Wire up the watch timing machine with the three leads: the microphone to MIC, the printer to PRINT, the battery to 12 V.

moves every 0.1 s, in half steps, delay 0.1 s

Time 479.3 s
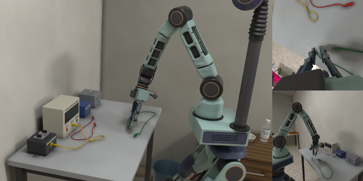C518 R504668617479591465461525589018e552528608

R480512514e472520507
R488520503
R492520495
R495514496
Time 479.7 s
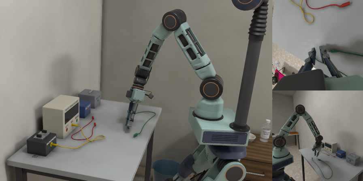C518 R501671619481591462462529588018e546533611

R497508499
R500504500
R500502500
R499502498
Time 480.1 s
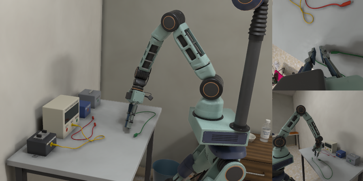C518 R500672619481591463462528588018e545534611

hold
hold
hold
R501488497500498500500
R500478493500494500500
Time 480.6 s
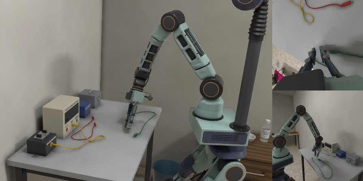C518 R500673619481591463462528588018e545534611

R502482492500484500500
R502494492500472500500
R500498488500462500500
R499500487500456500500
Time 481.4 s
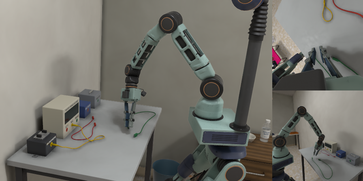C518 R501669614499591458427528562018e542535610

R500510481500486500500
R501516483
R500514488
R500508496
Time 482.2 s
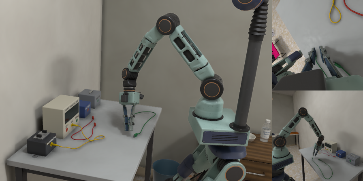C518 R501673610504591458420528553018e539537609

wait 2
R506508510e494506501
R514518520
R512524516
R507524508
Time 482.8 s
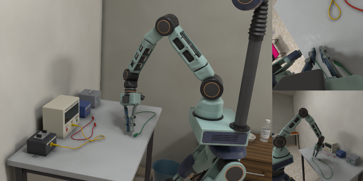C518 R503675612504591458420528553018e538538610

R512516497
R520506491
R523500484
R525500483
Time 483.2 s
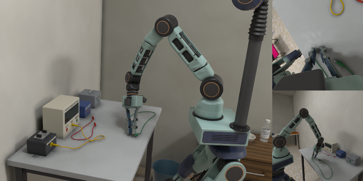C518 R506678611504591458420528553018e537539611

R527500486500498500500
R527498491
R525498492500496500500
R524500493500494500500
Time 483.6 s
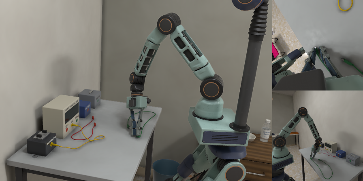C518 R512678609504591458420528553018e540537611

R518502494504494507500
R512504497509494516500
R511502498513496522500
R510502497514498524497
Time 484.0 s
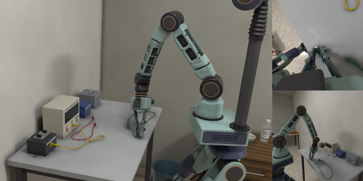C518 R515678607498593463415519550018e544534611

R510502497513498522500
R506502499510498517500
R504502500505500509500
R502504499
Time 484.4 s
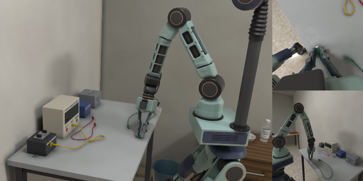C518 R517679607485594471413502550016e552529613

R500506500500500500500
R500510500
R500512500
R500514500500500500492
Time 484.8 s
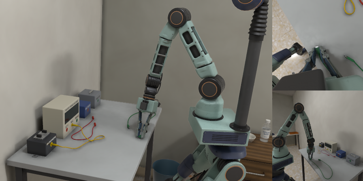C518 R517679607484594471413500550016e552530614

R500514500500500500492
R500514500499500498492
hold
hold
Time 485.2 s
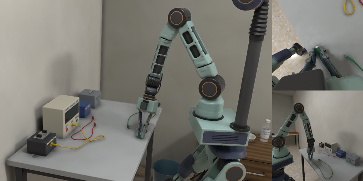C518 R517679607484594471413501550015e552530615

R500514500502500499500
Re487508501
hold
hold
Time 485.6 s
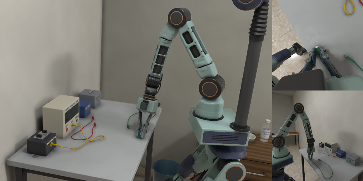C518 R517679607484594471413500550015e552530614

hold
R497490499
R491464501500504500500
R474442504500514500500
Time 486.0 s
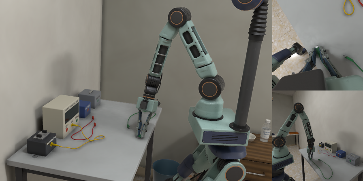C518 R516678607484594471413500550015e552529613

R457436509500526500500
R431450517500540500500
R413468521500548500500
R404482522500550500500
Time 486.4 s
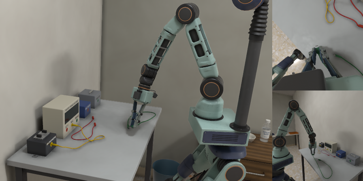C518 R505666610478595476428500569015e559524605

R401488521500554500500
R404492522499554503500
R402496523499554503500
R402498523501552502500e450528458
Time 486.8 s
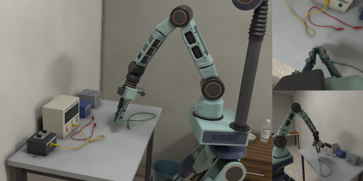C518 R483663615471595487460501592015e552527600

R401498521500554500500e445536446
R401500521501554502500e443542443
R403504525501552502500
R408510524501544502500
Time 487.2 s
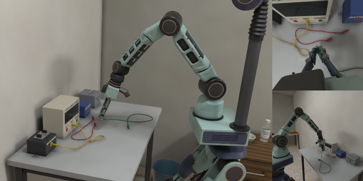C518 R462663620468595499500501600015e540535589

R414516523501536502500
R431522520501522502500
R453526514
R468522512499502503500
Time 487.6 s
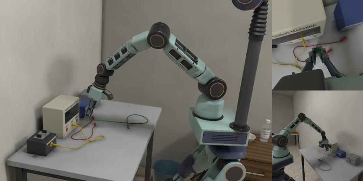C518 R444667625469595507522500598015e527548582

R479518508
R489512504
R492508502
R495504503
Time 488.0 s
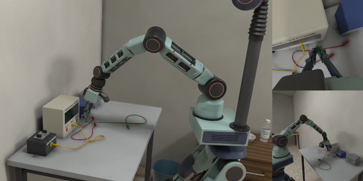C518 R440671626468595507522500598015e523553583

R497504502
hold
hold
hold
R492500502
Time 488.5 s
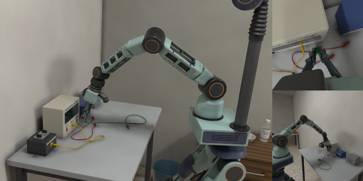C518 R439671627468595507522500598015e522554584

R486500504
R484502505
R486502504
R488500503
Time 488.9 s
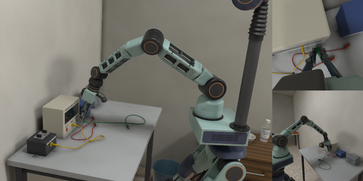C518 R437672627469595507522500598015e521556584

R489500502
R489500502
R489502502
R489502502
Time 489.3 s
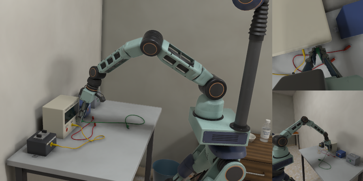C518 R435671628469595507522500598015e520557584

hold
R491502501501500502500
hold
hold
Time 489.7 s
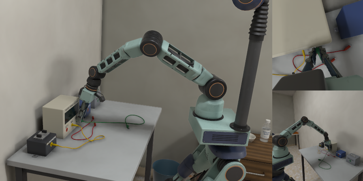C518 R435671628469595507522500597015e520558584

R489500502500500504500
R485500502501500506500
R480498502
R478498502
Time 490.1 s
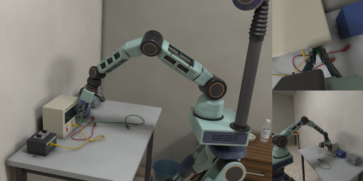C518 R435671628468595507522500597015e520558585

hold
R480498502
hold
R482498501501500506500
hold
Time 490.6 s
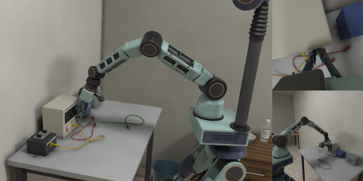C518 R434671628469595507522500597015e519558584

hold
R489500502500500504500
R494502501500500500510
R496502500500500500504
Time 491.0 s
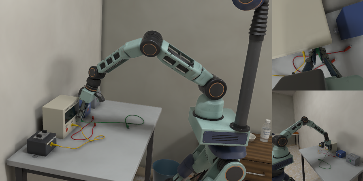C518 R434671628469595507522500597015e520558585

R497502499
R502502499
R508502498
R510502497
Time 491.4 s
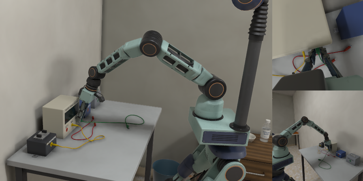C518 R434671628469595507522500597019e520558585

hold
hold
hold
R500500500500500500481
hold
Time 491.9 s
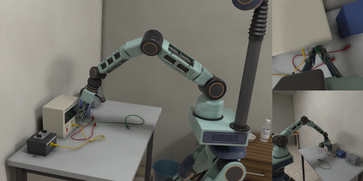C518 R435672627469595507522500597019e520557584

hold
hold
hold
hold
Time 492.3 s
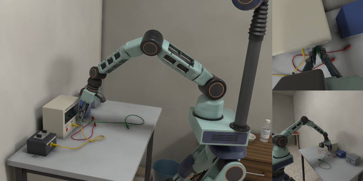C518 R436672628469595507522500597015e520557584

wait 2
R494500501
R488500500501500502500
R482498501500500504500
R478496502501500506500e496506498
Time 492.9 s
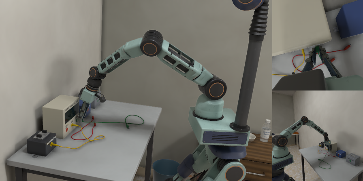C518 R436672628469595507523500597015e520557584

R473496505e496508498
R470496504502498508500e497506502
hold
hold
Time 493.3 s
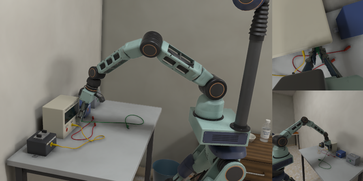C518 R435672628469595507522500597015e519559584

R482498501500500504500
R491500501499500503500
R496500500500500500500
R500502500499500498500
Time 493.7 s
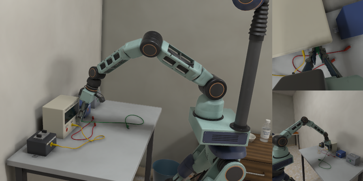C518 R435672628469595507522500597015e520558584

R502502499
hold
hold
R497502499500500500510
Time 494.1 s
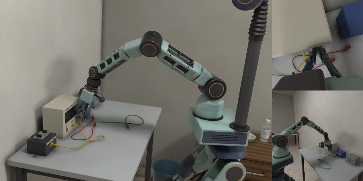C518 R435672628469595507522500597015e520558584

hold
R496502500
R501496502
R516480500500496500500
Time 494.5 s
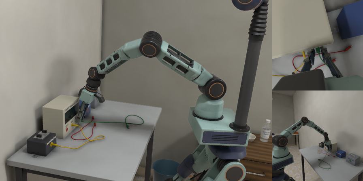C518 R434672628469595507522500597025e519559584

R532462495498488501500
R544462495497472502500
R546472499494456501500
R542480501493448500500
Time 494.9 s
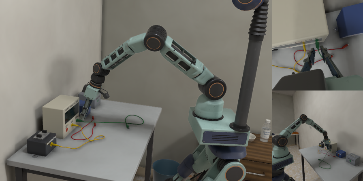C518 R440666627467595503511501599025e525550587

R540486502493446500493
R540490502493446500500e516486555
R542494505493446500500e510496548
R543498502492446498500
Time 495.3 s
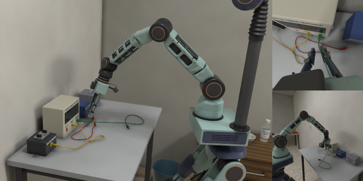C518 R450662627470594485472506596019e531544601

R544498504492446495500
R542498505494446497500
R542498505494446497500
R542500505494448494500
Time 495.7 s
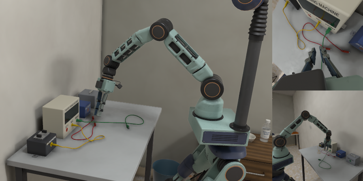C518 R458662628479593471439511579018e532544610

R544500504494446494500
R542500505494446494500
R542500505496446493500
R544500504496446493500
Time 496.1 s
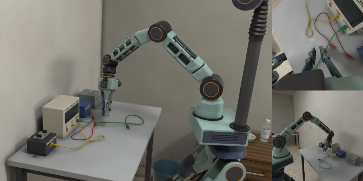C518 R469661629499592461411517543018e531548616

R544502504496446493500
R545504506498448492500e485516495
R542506505499448491500
R543510502500448493500
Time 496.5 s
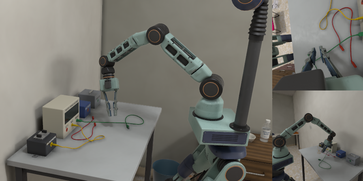C518 R478661630517591461403522508018e528551617

R545514501500452493500
R542526496501468495500
R533538490501484497500
R522538490499492498500
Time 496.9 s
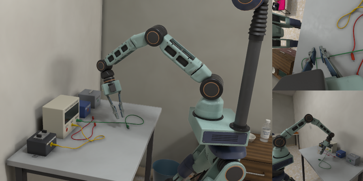C518 R488665630536589472408528471018e526553615

R511530491
R506518494
R502510496
hold
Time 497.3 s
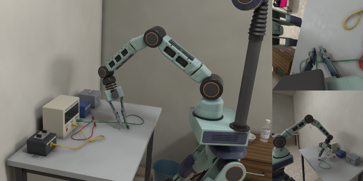C518 R492672628538588472410528468018e525554615

R501504497
R502502499
R500500500
hold
